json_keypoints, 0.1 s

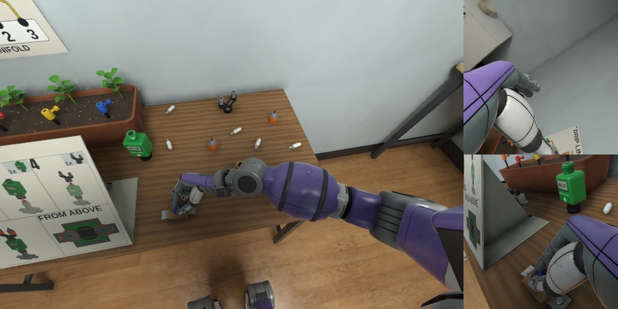R 346 87 35, -39 65 -65, 86 51 0, 2, tips 15 34 124, 16 59 125, 6 44 72, -10 40 64. L 352 397 668, 95 30 -11, 32 -93 20, 96, tips 15 12 123, 21 -106 124, 4 -106 125, -13 -107 122. Base. Head -13 58. Camera 153 -15 561, 52 -12 -85, -22 -97 0
{"right": {"points": [392.9, 8.2, 113.1, 336.5, 81.0, 35.5, 355.4, 92.3, 35.4], "thumb": [15.2, 34.4, 124.4], "index": [15.7, 59.1, 125.3], "middle": [6.3, 43.9, 72.2], "ring": [-10.0, 40.4, 63.9]}, "left": {"points": [237.9, 361.0, 681.3, 370.0, 343.5, 679.6, 333.0, 450.8, 655.9], "thumb": [15.0, 12.0, 123.1], "index": [21.1, -105.7, 124.2], "middle": [4.0, -106.2, 125.3], "ring": [-12.5, -106.9, 121.6]}, "base": [0.0, 0.0, 0.000], "head": [-0.226, 1.011]}

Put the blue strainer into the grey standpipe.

{"right": {"points": [393.0, 8.2, 113.2, 337.4, 81.6, 35.6, 354.6, 91.8, 35.5], "thumb": [15.9, 40.9, 122.5], "index": [16.5, 53.4, 123.5], "middle": [6.3, 43.9, 69.2], "ring": [-10.0, 40.4, 60.9]}}
